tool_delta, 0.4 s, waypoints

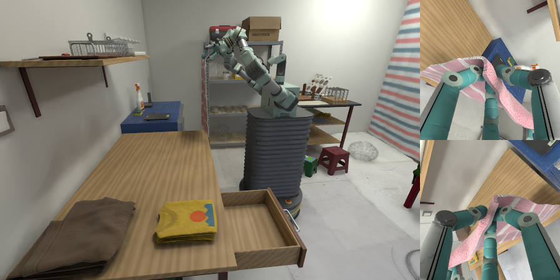R -41 40 1549, -79 58 -20, 56 82 14, 1, tips 0 -12 146, 6 4 144, -5 4 144. L -23 46 1373, -82 57 3, -57 -82 3, 1, tips 0 16 144, 5 -1 142, -4 0 140. Base. Camera 1379, 0 39 92, 100 1 0

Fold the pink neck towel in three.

R500498499500500500499t500509496i492494495m509493493 L500501499499500500510t500481489i479511483m519509486 B500500500
